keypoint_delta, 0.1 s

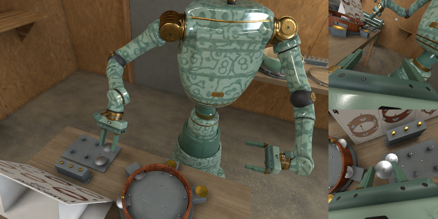R -210 657 559, -22 86 -46, -90 0 44, 47. L 398 705 568, -96 7 28, 27 -15 95, 110. Base. Camera 1590, 2 63 77, 100 -4 0

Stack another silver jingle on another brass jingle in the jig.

R549499496502500503513501489 L500500500 B500500500
